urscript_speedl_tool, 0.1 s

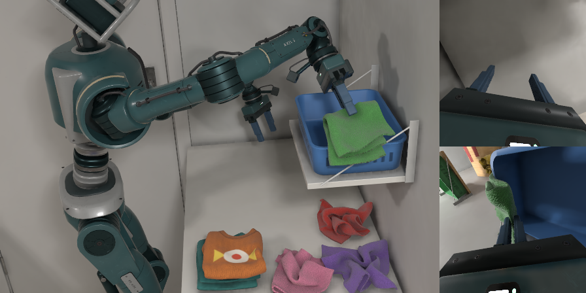R 251 616 1259, 34 71 -62, -3 67 74, 8. L 87 969 1854, 30 93 -20, -54 -1 -84, 74. Base. Camera 1845, -4 48 88, 100 8 0

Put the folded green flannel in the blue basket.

speedl(in_tool([-0.004, 0.069, 0.015, 0.00, 0.00, 0.00]), a=5) # right
rq_move(243) # right
speedl(in_tool([0.000, 0.000, 0.000, 0.00, 0.00, 0.00]), a=5) # left
rq_move(83) # left
set_base([0.000, 0.000, 0.00])
